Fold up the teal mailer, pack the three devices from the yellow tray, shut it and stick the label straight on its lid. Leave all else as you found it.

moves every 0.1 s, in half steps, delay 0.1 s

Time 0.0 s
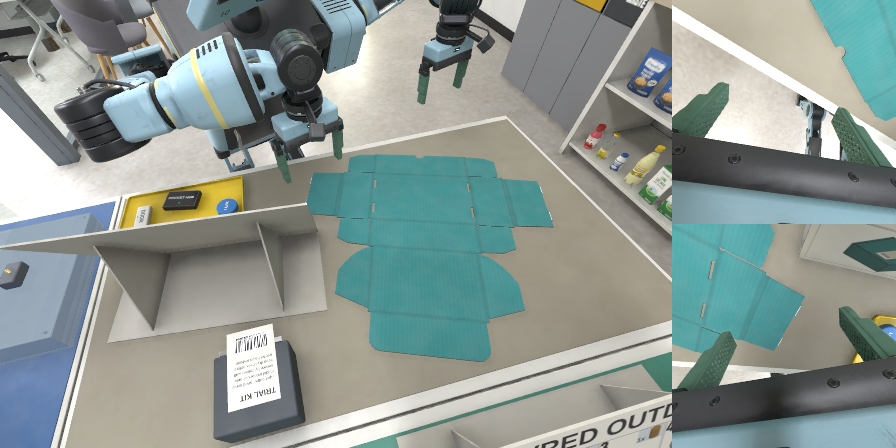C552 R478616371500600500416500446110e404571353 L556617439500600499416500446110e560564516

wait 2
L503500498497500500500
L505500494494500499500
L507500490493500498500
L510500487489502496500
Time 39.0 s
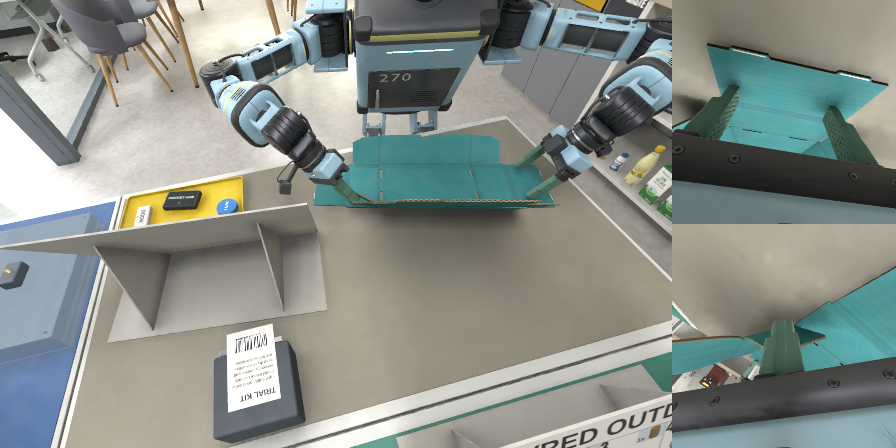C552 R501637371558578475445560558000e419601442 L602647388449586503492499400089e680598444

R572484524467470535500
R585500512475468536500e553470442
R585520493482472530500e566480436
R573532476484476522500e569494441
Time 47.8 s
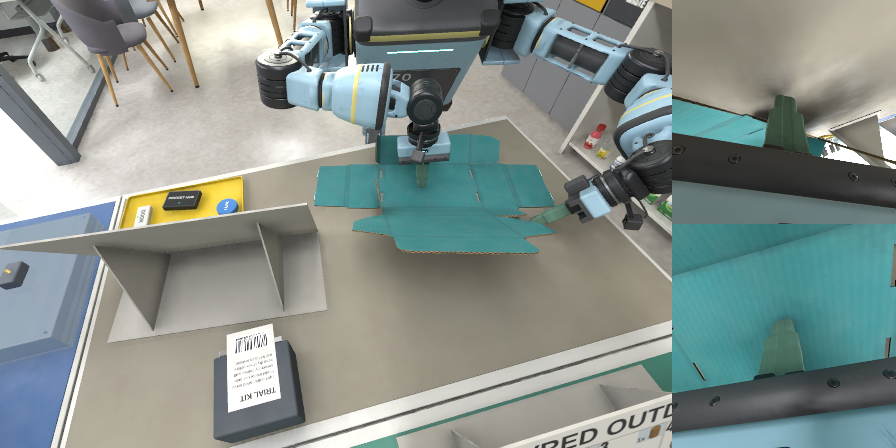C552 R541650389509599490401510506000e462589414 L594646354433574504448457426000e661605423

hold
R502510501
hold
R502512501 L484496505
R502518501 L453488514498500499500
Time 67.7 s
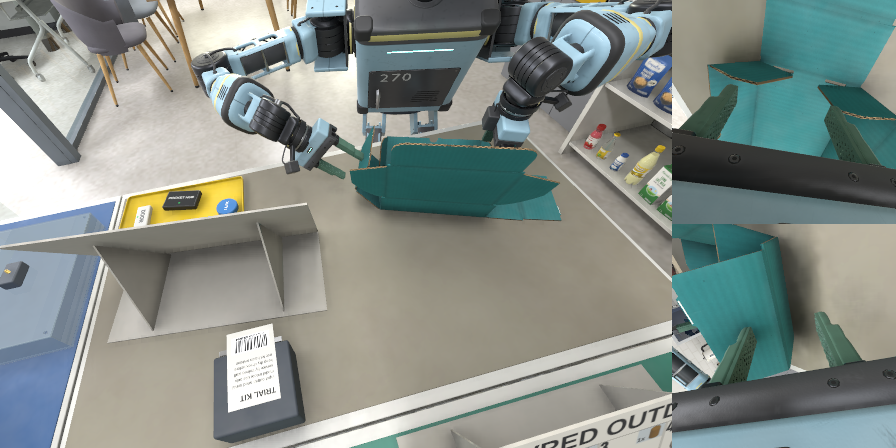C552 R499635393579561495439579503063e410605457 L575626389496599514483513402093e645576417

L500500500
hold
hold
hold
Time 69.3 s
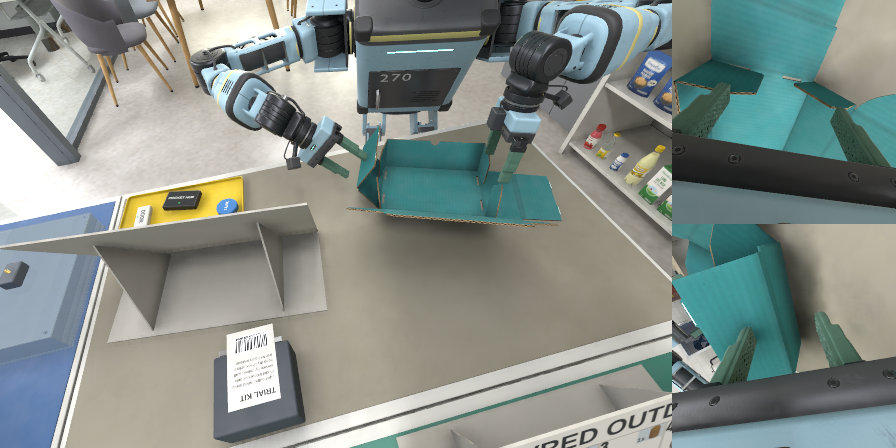C552 R501635393578561488440579509063e409603458 L576626378491598480492479403107e651575420

L495528477502496501500
L498530493522498497482
L499526502516500497500
L499522508499502497472
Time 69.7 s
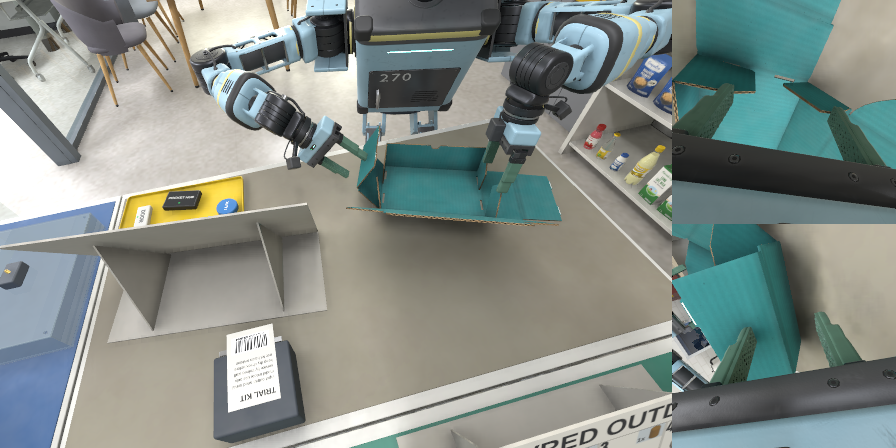C552 R501635393578561488440579509063e409603458 L575628375492598485494484401092e648576418

L502524520
L501524522504504499481
L501526522511506498500
L500524519516508497485
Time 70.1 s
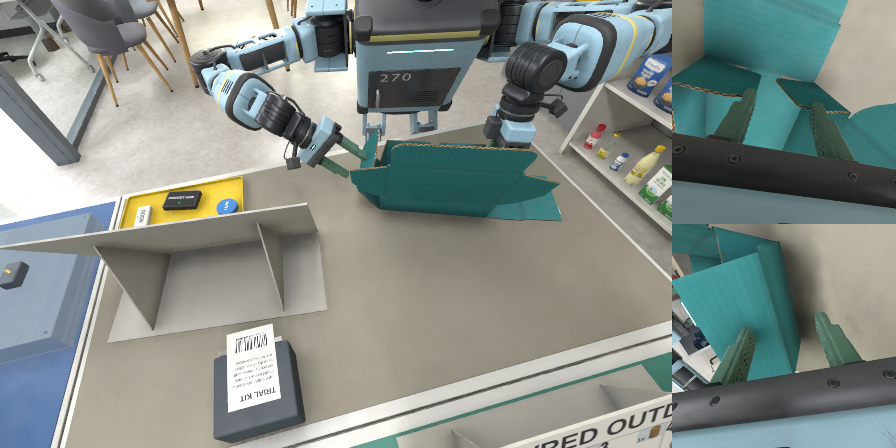C552 R501635393578561488440579509063e409603458 L575630378492598484491484402055e649576419

L501526522525508496500
L502524520527510494500
L501524515521508494500
hold
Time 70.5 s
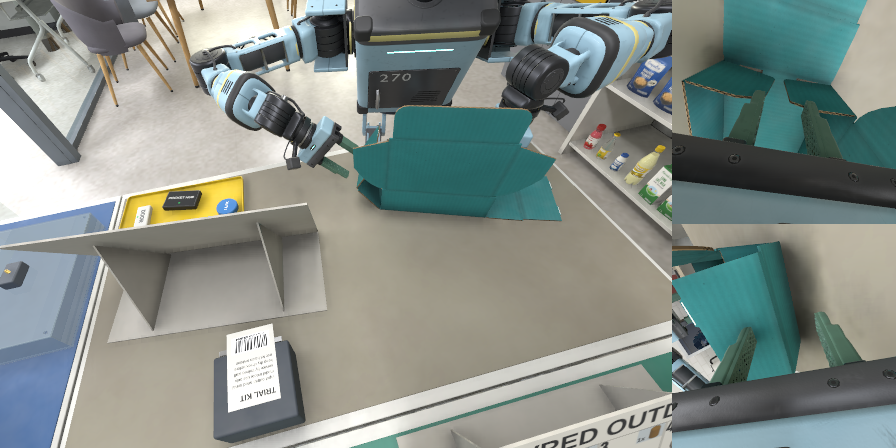C552 R501635393578561488440579509063e409603458 L574630381494600499486498401040e647577417

hold
R535494495
R568486493501502503500 L504524506503502499489
R583480492502502511500 L503524503496502501500
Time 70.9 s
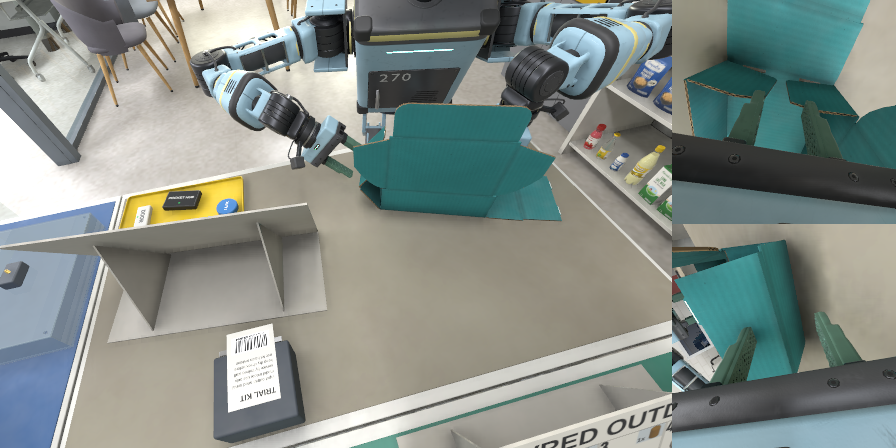C552 R508633392578562488439579510063e411603453 L574630381494600499485498401037e646577417

R575480491502500518500 L501522498487500502482
R546484494500500513500 L501518498476500502500
R516494497 L499514497472500503500e521492513
L499514502482500502500
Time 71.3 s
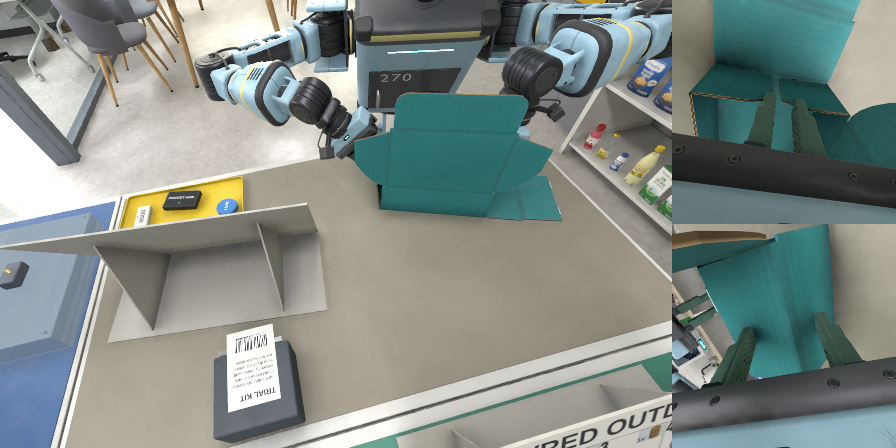C552 R518630391572568488433573511063e417600444 L574632380492599485485484402018e649577418

hold
hold
hold
R516502495504500514503
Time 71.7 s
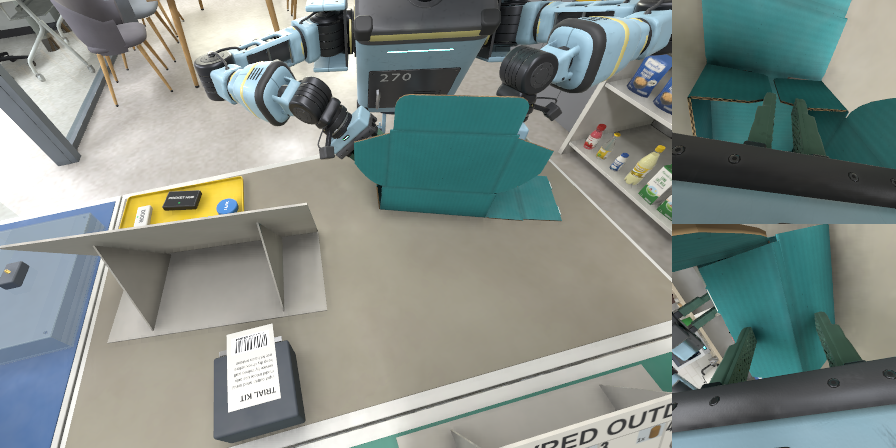C552 R518630391573568488433573511063e417599444 L574632380491597479486478404018e651576420

R530502493505500529500e543462449
R525504494502500537500e546448450 L503512503
R511510498498502537496
R504512499496504537500
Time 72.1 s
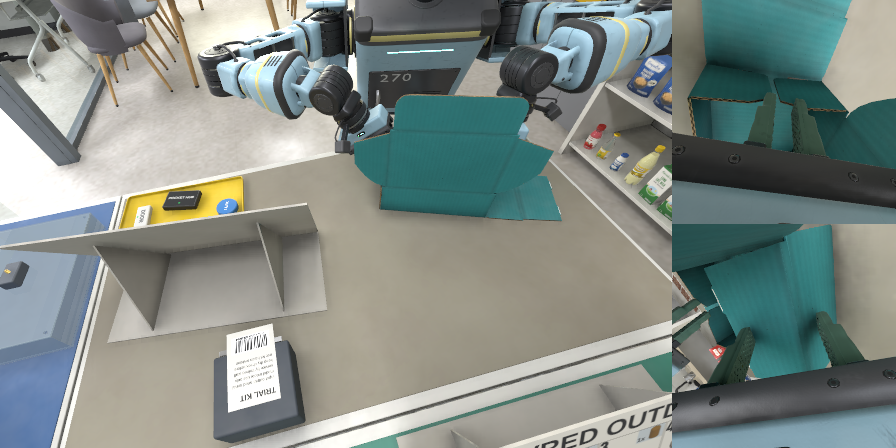C552 R522631390554583489417555512064e426590434 L574632380491597479486478404018e651576420

R504512499498504537494
R504512499495504539500
R503514497494504538500
R501514496494504538500
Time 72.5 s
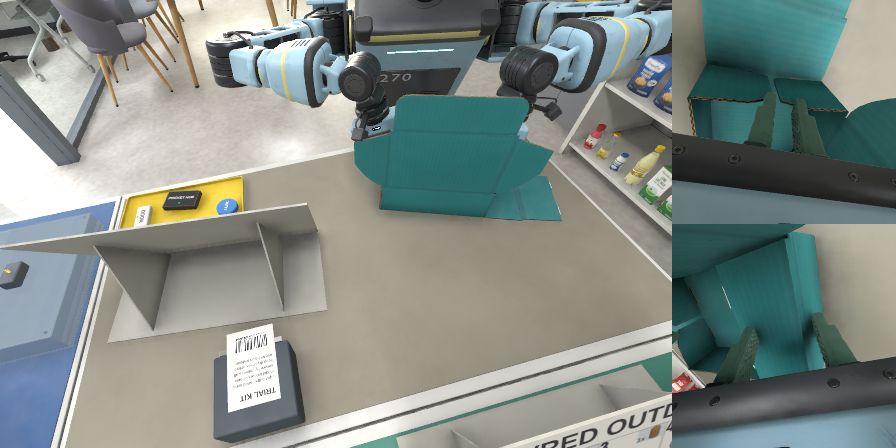C552 R523633390532594485407534513058e434584429 L574632380491597479486478404018e651576420

R499516496493504540488
R496520494487504540500
R495526490479504537485e553470480 L501512503504500499505
R488528485475504525500e530478491 L501506503
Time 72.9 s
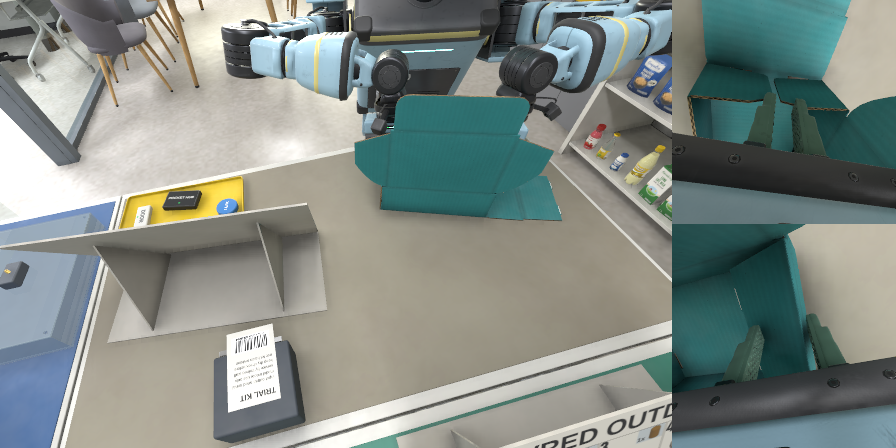C552 R521637389498597474401502515033e448575422 L574632380491597479486478403023e651576420

R488524485471502511487e504494499 L502504501
R484520486469500504500e492500504 L502502501
R485520487470500502490e493506502
R485520489478500503488
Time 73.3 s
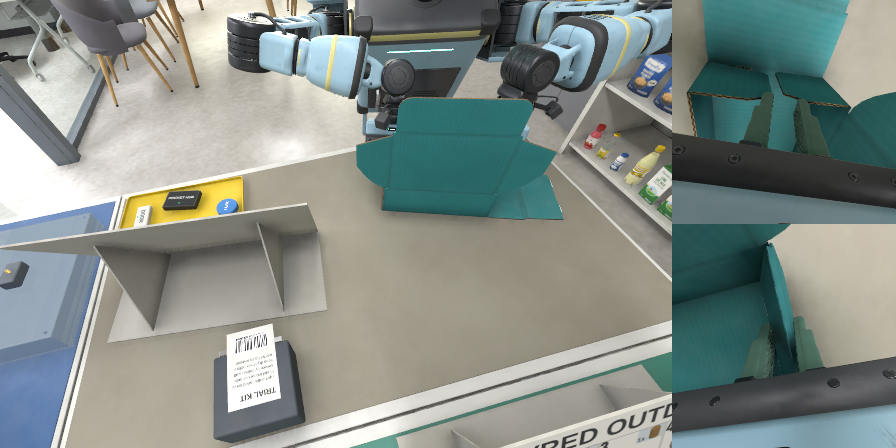C552 R519640387493589455401500515018e449574423 L574631380491598480486479403023e651576420

R487518489487500502500
R491514490495502503500
R492514493
R492518493500502500497
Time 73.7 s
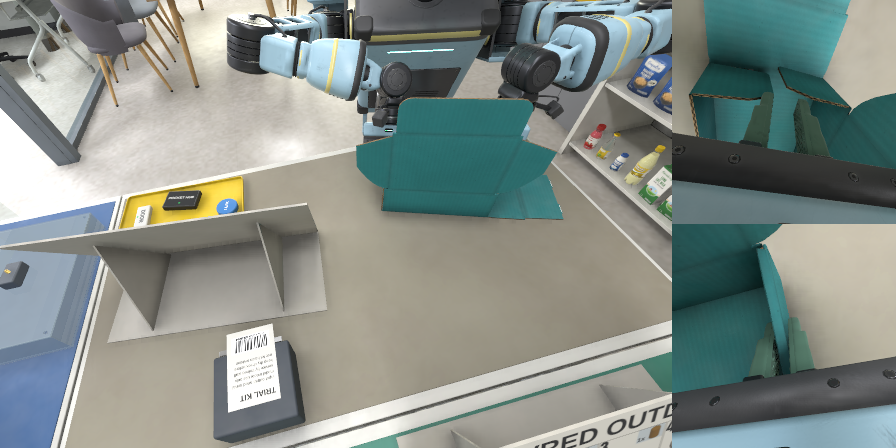C552 R518641386493585447401500515011e448574423 L574631381491598481486480403023e651576420

R491524495
R491532495
R493538496
R492538497
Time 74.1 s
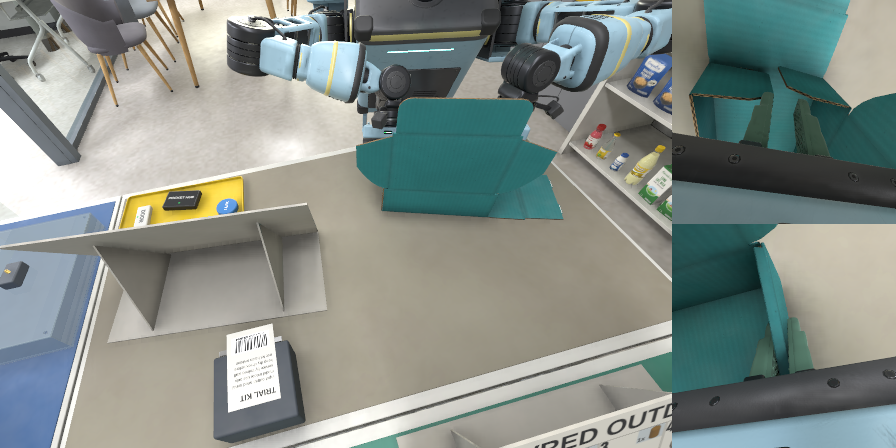C552 R517642386493584446401501514010e447575423 L574631381491598481486480403023e651576420

R494534498504502501500
R494534498
R494536498
R494536498
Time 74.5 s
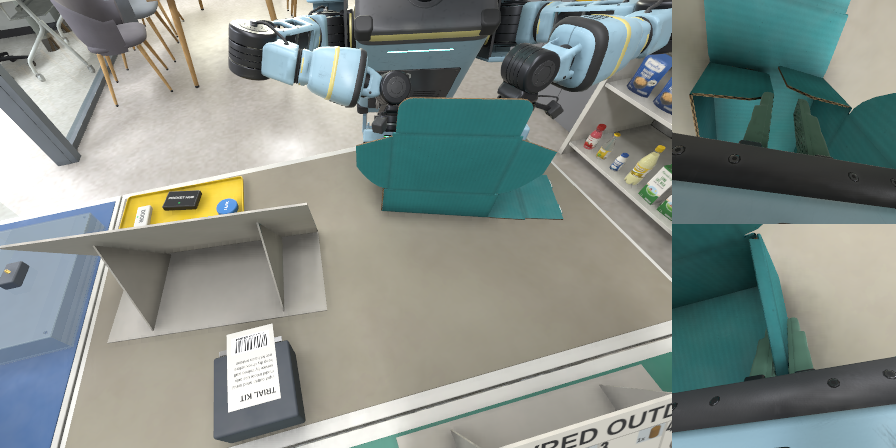C552 R517645385492584446401500514009e448577422 L574631381491598481486480403023e651576419

R494538498
hold
hold
hold
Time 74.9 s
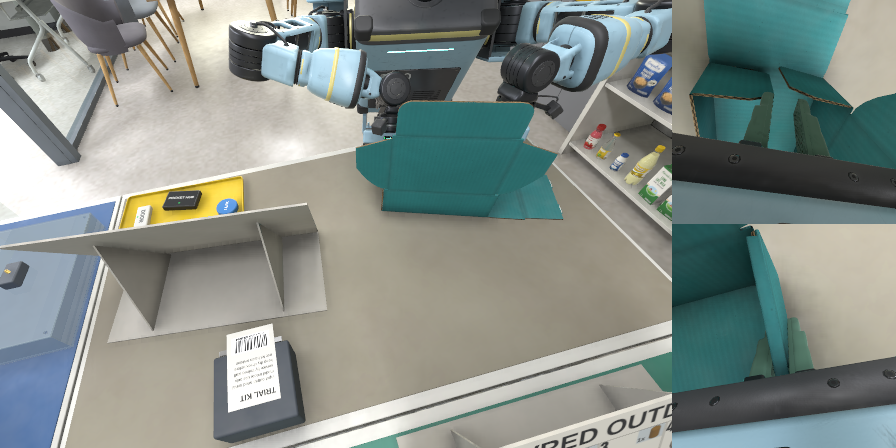C552 R517646386493585447401500515010e448577422 L574632381491598481486480403023e651576419

hold
hold
hold
hold
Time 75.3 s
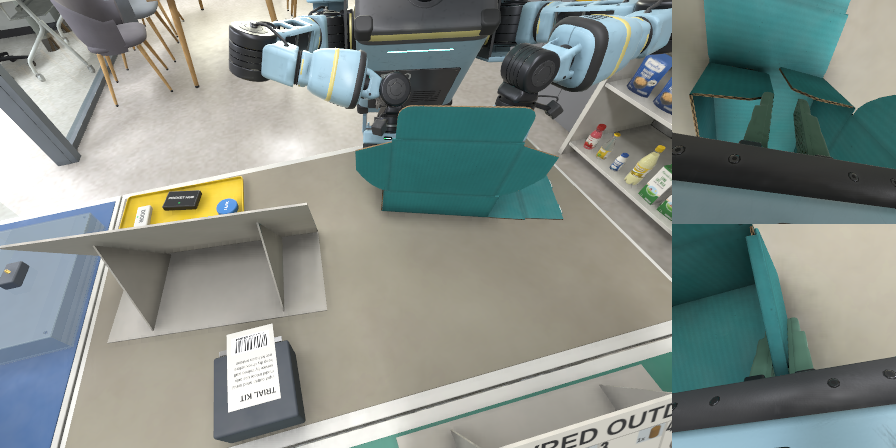C552 R517646386492585447401500515009e448578422 L574632381491598481486480403023e651576419

hold
hold
hold
hold
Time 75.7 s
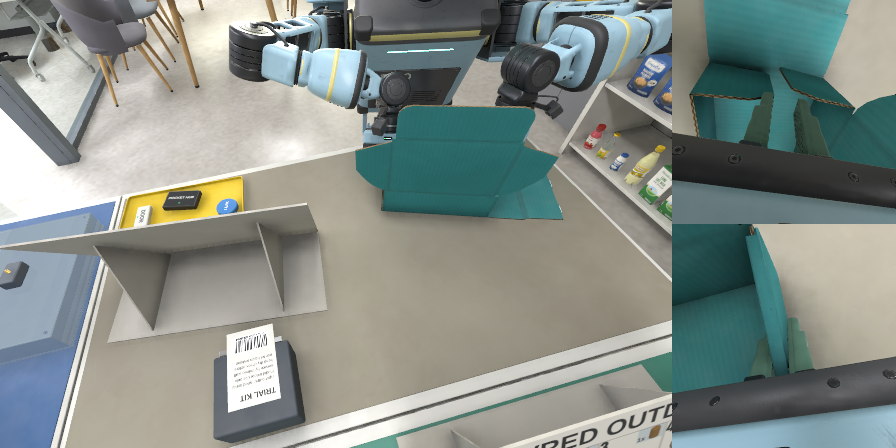C552 R517646386492585448401500515009e448578422 L574631381491598481486480403023e651576419

R494514494 L499490497
R495502490500502500505 L501476496505500497540
R496496488 L511470499523498495540
R498496493 L518478504538496494540
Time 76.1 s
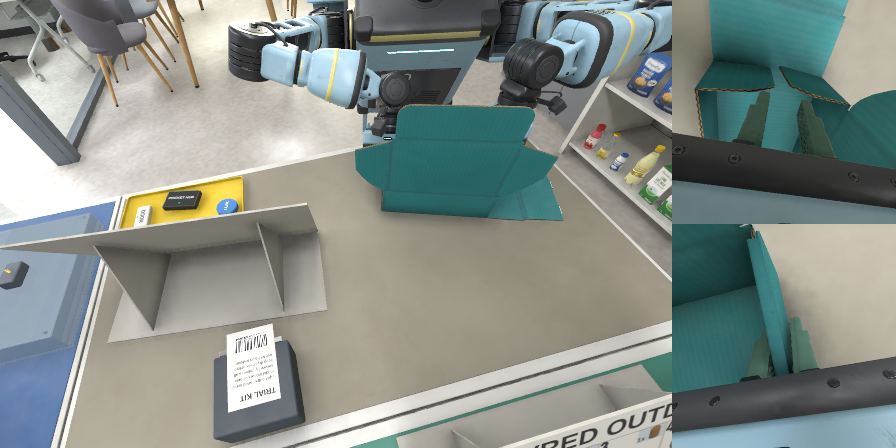C552 R517645385492585448401500515014e448577422 L575628381492598484485483402038e650575420

R501494498 L515494505528498497527
R502488501 L506504502511500499500
R499490502 L501506503
hold
